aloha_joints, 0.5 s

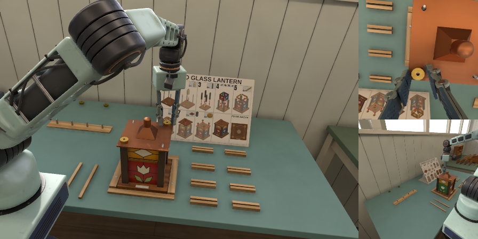R joints 99 47 81 100 -48 76 -28, 361 -342 214, 0 -1 -100, -35 94 -1, 33. Torso joints 357. Base. Camera -375 -400 657, 86 2 -51, 7 -99 8
[1.725, 0.816, 1.408, 1.748, -0.844, 1.332, -0.489, 0.24, 0.357, 0.000, 0.000, 0.000]

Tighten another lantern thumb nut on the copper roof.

[1.742, 0.989, 1.564, 1.746, -1.005, 1.472, -1.415, 0.24, 0.358, 0.000, 0.000, 0.000]
